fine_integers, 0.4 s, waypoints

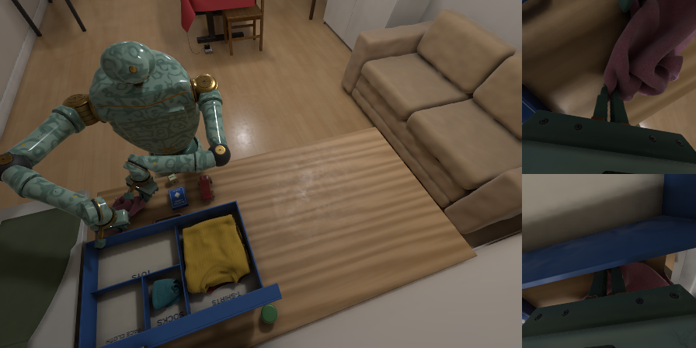R 565 -200 775, -13 -4 -99, 1 -100 4, 9. L 460 -107 776, 6 -23 -97, -67 -73 13, 6. Base. Camera 1028 187 1677, -51 19 -84, 30 95 4
56527,-20046,77549,30939,54,-1971,871,46006,-10737,77604,27504,-10432,2112,636,0,0,0

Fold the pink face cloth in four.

56563,-20084,77261,31004,-20,-1954,654,46061,-10745,77271,27495,-10389,2133,429,-10,-5,1
